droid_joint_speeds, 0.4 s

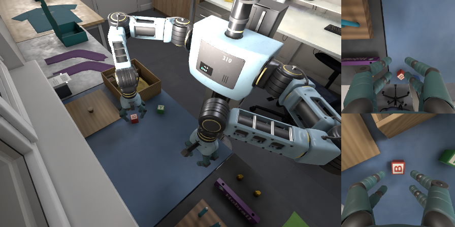R joints 96 55 -103 117 -91 81 91, 422 -193 72, 0 0 -100, -87 49 0, 49, tips 19 -33 131, 19 33 131, -19 33 131, -19 -33 131. L joints 99 51 -90 118 -82 93 -32, 411 163 156, 0 0 -100, -15 -99 0, 26, tips 19 21 131, 19 -21 131, -19 -21 131, -19 21 131. Torso joints 598. Base. Camera 690 259 716, -48 -41 -78, -69 73 4

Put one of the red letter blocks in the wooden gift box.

[-0.01, 0.00, 0.00, 0.00, -0.01, -0.01, 0.00, 0.55, 0.000, 0.000, 0.000, 0.000, 0.000, 0.000, 0.000, 0.000, 0.000, 0.000, 0.000, 0.000, 0.00, 0.00, 0.00, 0.00, 0.00, 0.00, 0.00, 0.77, 0.000, 0.000, 0.000, 0.000, 0.000, 0.000, 0.000, 0.000, 0.000, 0.000, 0.000, 0.000, 0.000, 0.000, 0.000, 0.000]
